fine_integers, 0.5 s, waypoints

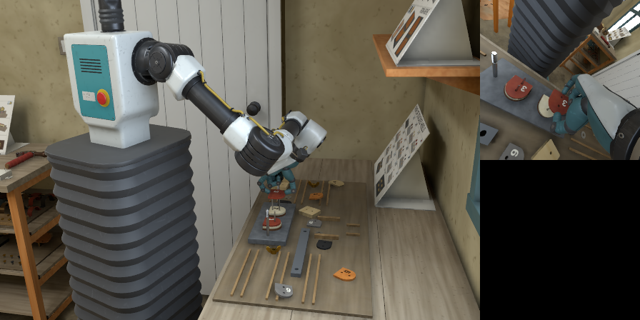R 273 -349 892, 0 0 -100, -35 94 0, 28, tips 15 18 107, 16 77 108, 6 46 63, -10 43 56, -22 42 51. Base. Camera -931 -1030 1486, 78 53 -32, 55 -83 -4
27314,-34894,89208,-5547,30895,27,2823,1545,1812,10686,1629,7721,10823,613,4550,6288,-1023,4259,5607,-2185,4208,5073,0,0,0

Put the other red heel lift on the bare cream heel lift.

27100,-34695,88792,-5850,30839,20,1372,1508,2321,10524,1718,7126,10684,615,4471,6352,-1060,4216,5599,-2104,4124,5115,4,0,1
